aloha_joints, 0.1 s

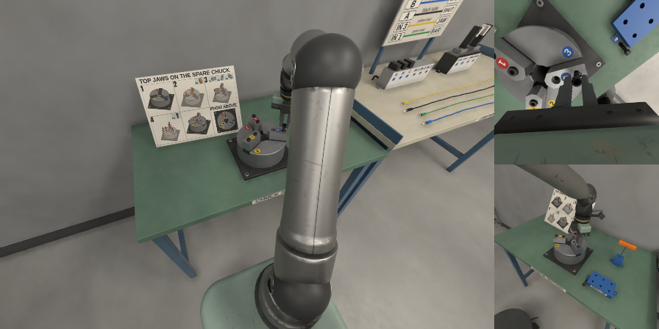R joints 24 30 -2 89 1 61 14, 542 -239 977, 0 -1 -100, -65 -76 1, 15. Torso joints 479. Camera 4 123 1486, 60 -23 -77, -36 -93 0
[0.413, 0.521, -0.039, 1.551, 0.012, 1.069, 0.252, 0.14, 0.479]

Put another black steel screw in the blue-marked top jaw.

[0.413, 0.536, -0.039, 1.573, 0.014, 1.032, 0.251, 0.00, 0.479]
